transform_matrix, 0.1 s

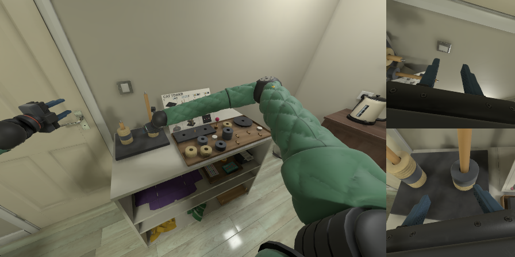R 870 -40 997, 70 26 -67, 35 -94 0, 86. L 840 297 1222, 90 -43 0, 0 0 100, 44. Base. Head -22 34. Camera 146 -30 1466, 76 -31 -57, -38 -93 1
right matrix: 0.626 0.346 0.699 0.870 0.233 -0.938 0.256 -0.040 0.744 0.002 -0.668 0.997; gripper: 0.086
left matrix: 0.432 -0.001 0.902 0.840 0.902 0.000 -0.432 0.297 0.001 1.000 0.000 1.222; gripper: 0.044
base: 0.000 0.000 0.000
head: -0.388 0.595

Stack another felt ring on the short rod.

right matrix: 0.628 0.346 0.697 0.857 0.233 -0.938 0.256 -0.095 0.742 0.001 -0.670 0.994
left matrix: 0.432 0.000 0.902 0.839 0.902 -0.001 -0.432 0.297 0.001 1.000 0.000 1.221
head: -0.386 0.595
